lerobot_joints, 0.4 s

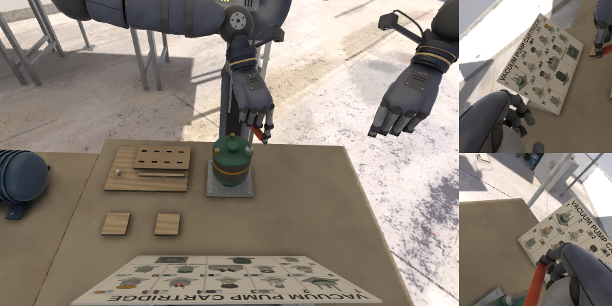R joints 86 9 -98 114 48 -70 72, 407 122 1084, 0 0 -100, 76 65 0, 58, tips 15 -4 125, 15 96 126, 6 44 67, -9 40 59, -21 39 53. L joints 40 102 -45 125 93 -44 3, 418 371 1150, 1 -1 -100, -91 42 -1, 15, tips 17 -26 106, 17 -68 108, 7 -44 74, -10 -40 66, -21 -39 59. Torso joints 840. Base. Camera 865 143 1490, -65 -11 -75, -23 97 6
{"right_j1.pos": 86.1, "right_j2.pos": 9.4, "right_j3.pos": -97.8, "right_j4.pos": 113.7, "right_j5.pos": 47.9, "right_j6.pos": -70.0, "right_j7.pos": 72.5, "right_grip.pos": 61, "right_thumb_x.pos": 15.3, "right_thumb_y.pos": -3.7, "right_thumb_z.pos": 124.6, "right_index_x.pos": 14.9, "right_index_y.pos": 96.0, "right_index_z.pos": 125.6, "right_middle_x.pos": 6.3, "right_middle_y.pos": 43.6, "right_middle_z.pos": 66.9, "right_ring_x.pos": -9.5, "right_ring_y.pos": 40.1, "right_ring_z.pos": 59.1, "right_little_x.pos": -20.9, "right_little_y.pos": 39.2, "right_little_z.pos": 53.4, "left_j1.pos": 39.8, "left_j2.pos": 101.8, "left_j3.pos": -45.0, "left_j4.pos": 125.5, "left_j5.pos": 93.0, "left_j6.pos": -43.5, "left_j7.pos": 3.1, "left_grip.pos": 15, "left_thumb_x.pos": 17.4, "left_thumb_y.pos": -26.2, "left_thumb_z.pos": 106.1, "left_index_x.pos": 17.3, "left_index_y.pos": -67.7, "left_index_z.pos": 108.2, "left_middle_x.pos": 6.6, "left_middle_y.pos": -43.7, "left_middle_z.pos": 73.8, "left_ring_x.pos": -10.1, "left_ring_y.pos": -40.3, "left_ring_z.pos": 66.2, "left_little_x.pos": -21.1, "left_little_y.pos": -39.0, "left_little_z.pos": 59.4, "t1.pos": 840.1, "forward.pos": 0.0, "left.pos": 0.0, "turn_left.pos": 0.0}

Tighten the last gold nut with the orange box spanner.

{"right_j1.pos": 86.6, "right_j2.pos": 9.3, "right_j3.pos": -97.2, "right_j4.pos": 113.9, "right_j5.pos": 48.7, "right_j6.pos": -70.4, "right_j7.pos": 72.3, "right_grip.pos": 45, "right_thumb_x.pos": 15.4, "right_thumb_y.pos": 8.2, "right_thumb_z.pos": 126.2, "right_index_x.pos": 15.3, "right_index_y.pos": 83.2, "right_index_z.pos": 126.9, "right_middle_x.pos": 6.3, "right_middle_y.pos": 43.6, "right_middle_z.pos": 63.4, "right_ring_x.pos": -10.0, "right_ring_y.pos": 41.4, "right_ring_z.pos": 57.0, "right_little_x.pos": -21.0, "right_little_y.pos": 40.6, "right_little_z.pos": 51.8, "left_j1.pos": 39.8, "left_j2.pos": 101.9, "left_j3.pos": -45.0, "left_j4.pos": 125.5, "left_j5.pos": 93.0, "left_j6.pos": -43.5, "left_j7.pos": 3.1, "left_grip.pos": 16, "left_thumb_x.pos": 17.3, "left_thumb_y.pos": -25.5, "left_thumb_z.pos": 106.8, "left_index_x.pos": 17.3, "left_index_y.pos": -68.2, "left_index_z.pos": 108.1, "left_middle_x.pos": 6.6, "left_middle_y.pos": -43.8, "left_middle_z.pos": 73.7, "left_ring_x.pos": -10.1, "left_ring_y.pos": -39.5, "left_ring_z.pos": 66.0, "left_little_x.pos": -21.4, "left_little_y.pos": -39.4, "left_little_z.pos": 59.0, "t1.pos": 840.1, "forward.pos": 0.1, "left.pos": 0.0, "turn_left.pos": 0.0}
